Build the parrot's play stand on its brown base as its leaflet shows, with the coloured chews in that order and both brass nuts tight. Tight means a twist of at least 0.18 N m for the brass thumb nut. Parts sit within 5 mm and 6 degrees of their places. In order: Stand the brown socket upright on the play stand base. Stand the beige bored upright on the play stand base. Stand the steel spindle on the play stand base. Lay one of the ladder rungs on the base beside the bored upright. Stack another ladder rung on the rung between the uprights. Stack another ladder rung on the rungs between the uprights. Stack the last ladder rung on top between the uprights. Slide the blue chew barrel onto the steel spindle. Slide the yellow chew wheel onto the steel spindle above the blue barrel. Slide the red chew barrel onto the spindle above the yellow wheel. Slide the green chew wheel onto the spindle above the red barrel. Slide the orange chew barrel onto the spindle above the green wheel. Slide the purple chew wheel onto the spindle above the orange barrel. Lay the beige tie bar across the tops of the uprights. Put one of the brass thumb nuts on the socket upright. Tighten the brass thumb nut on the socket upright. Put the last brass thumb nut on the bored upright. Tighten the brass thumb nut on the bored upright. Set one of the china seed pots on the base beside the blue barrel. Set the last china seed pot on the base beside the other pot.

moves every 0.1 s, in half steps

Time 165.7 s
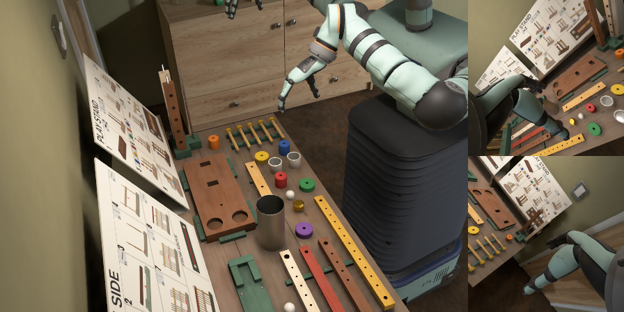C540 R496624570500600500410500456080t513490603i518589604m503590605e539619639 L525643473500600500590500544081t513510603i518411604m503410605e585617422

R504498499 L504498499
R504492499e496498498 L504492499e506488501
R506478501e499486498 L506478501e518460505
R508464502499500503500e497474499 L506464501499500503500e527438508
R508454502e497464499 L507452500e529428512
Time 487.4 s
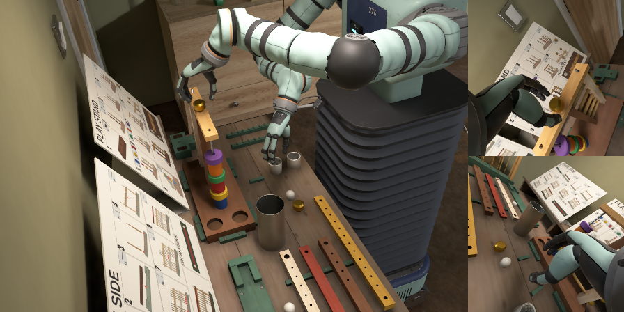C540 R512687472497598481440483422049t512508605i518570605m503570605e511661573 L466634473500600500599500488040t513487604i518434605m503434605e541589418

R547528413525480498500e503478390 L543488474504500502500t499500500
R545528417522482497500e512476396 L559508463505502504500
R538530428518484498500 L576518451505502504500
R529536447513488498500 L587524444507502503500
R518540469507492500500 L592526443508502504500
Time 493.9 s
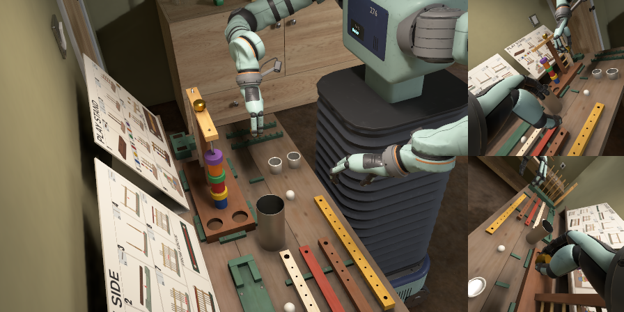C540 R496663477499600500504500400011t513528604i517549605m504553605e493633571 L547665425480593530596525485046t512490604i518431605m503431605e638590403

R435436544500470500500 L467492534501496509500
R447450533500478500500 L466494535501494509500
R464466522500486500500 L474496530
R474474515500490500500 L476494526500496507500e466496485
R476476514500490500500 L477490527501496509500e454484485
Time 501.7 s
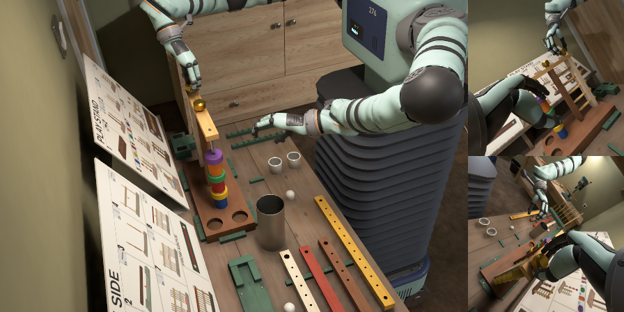C540 R458638496500600499552499415032t512517604i518562605m504562605e488611570 L504660463446579529583555504046t513490604i518431605m503431605e568594397

hold
hold
R502498503
hold
hold
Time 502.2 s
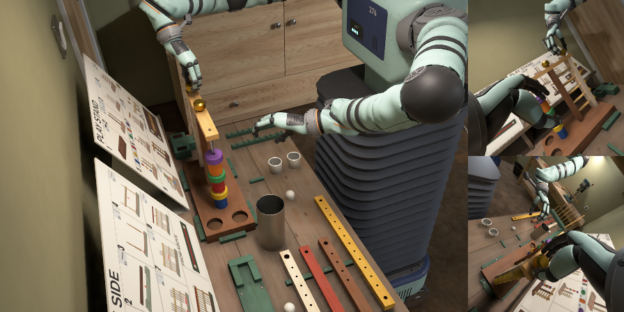C540 R458638496500600499553500416032t512517604i518562605m504562605e488611569 L504660463446579529583555504046t513490604i518431605m503431605e568594397

hold
R499496503503502501500t500504500i500496500m500496500
R498496504503506501500t500505500i500495500m500495500
R499496503500506500500i500495500m500495500
R502496503500512500500t500504500i500495500m500495500
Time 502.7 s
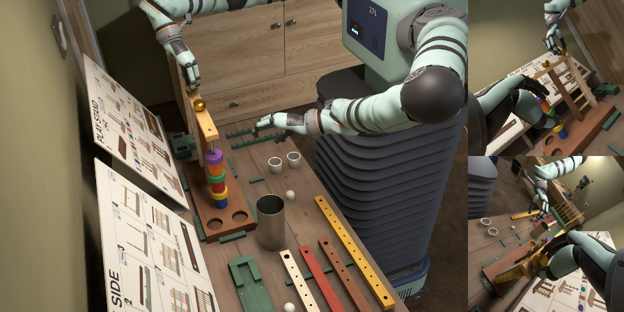C540 R457638496500600501551501414025t512521604i518558605m504558605e488610569 L504660463446579529583555504046t513490604i518431605m503431605e569594397

R502496503500546500500t500502500i500498500m500499500
R502496503500582500500t501508498i500495498m500498499
R503496505500598500500t502514496i500492497m500497498 L502496503
R505496504498602501500t503515495i499491497m500496498
R506494501498604501500t503515496i499489497m500495498e502472539
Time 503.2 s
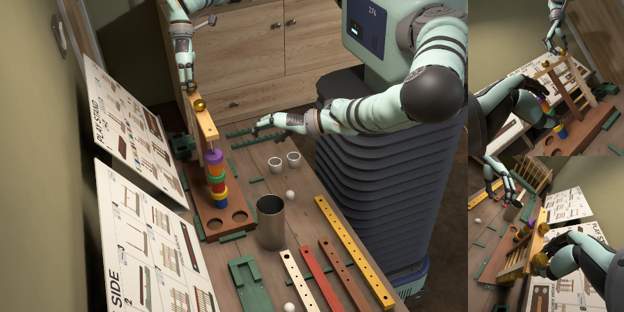C540 R457638497500600502482502402019t512524604i518557605m504555604e488609585 L504660463446579529583555504046t513490604i518431605m503431605e569594397

R504492499498602501500
R504492499498602501500t503513497m500496499
R504494499500602500500i499489497
R504494499500602500500
R502494499501602502500
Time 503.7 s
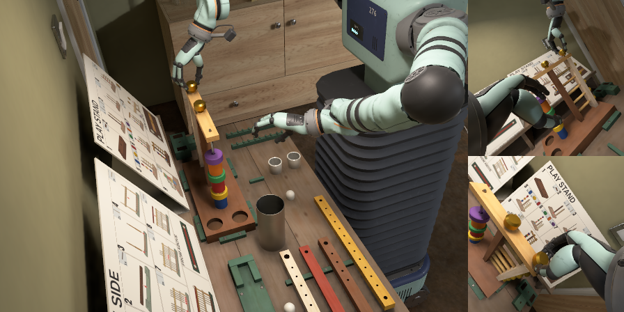C540 R458638496502600500409502459018t512525604i518556605m503554604e488597581 L504660463446579529583555504046t513490604i518431605m503431605e569594397

R502494499501602502500
R503494501501602502500
R503494501503604501500
R503494501503596501500
R503492501501560502500
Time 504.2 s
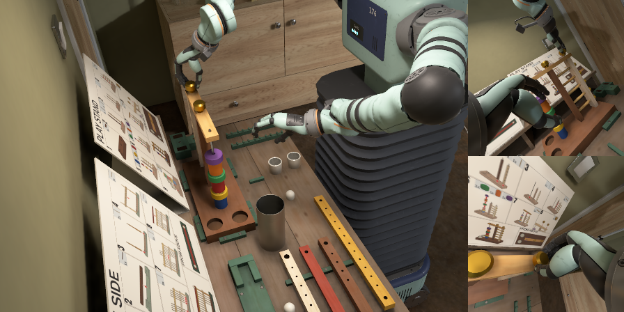C540 R457638496501600499414502550017t513525604i517556605m503554604e493584558 L504660463446579529583555504046t513490604i518431605m503431605e569594397

hold
Rt502510497i500490498m500499500
Rt501508498i500492498
hold
hold
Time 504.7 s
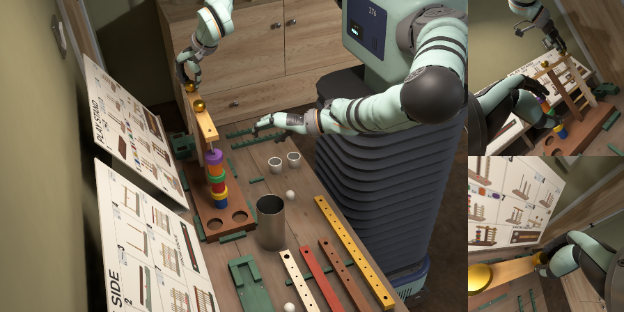C540 R457638496501600499419501558018t513524604i518556605m503554605e494582555 L504660463446579529583555504046t513490604i518431605m503431605e569594397

hold
hold
hold
hold
R503494505500498500500t501504499i500496499m500499500
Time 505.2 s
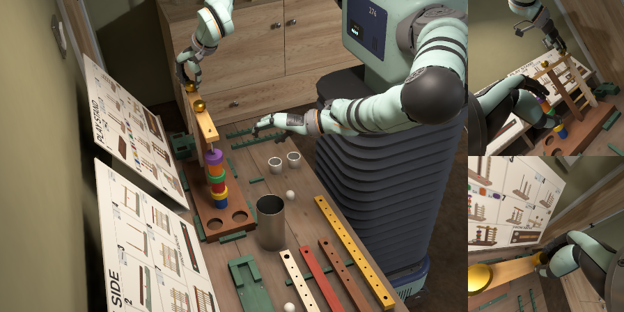C540 R458638496501600499418501558018t513524604i518556605m503554605e494582555 L504660463446579529583555504046t513490604i518431605m503431605e569594397

R502494503500490500500t500501500i500499500m500500501
R502494503500454500500t500499500i500501500m500501500
R502494503500418500500t500499500i500502500m500502500
R502496506498402501500t500498500i500502500m500503500
R500496507497398499500t500498500i500502500m500504500
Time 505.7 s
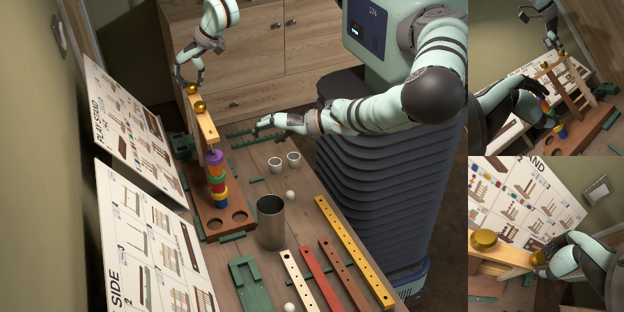C540 R458638496501600500400501510024t513521604i518559606m503556605e489589568 L504660463446579529583555504046t513490604i518431605m503431605e569594397

R502496506497396499500t500496500i500503500m500504500
R502498503498396501500t500497500
R501498502500396500500i500501500m500502500
R499498503499396498500e501558538
R499498503497398499500m500501500
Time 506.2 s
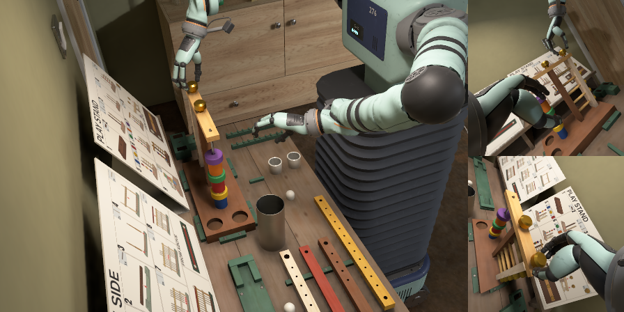C540 R458638496501600502437502423031t513518604i518562606m503560605e487604586 L504660463446579529583555504046t513490604i518431605m503431605e569594397

R501498504497398499500i500499500
R501498502499396498500m500501500
R503500501499396498500
R502498499497398499500
R502498499498404501500
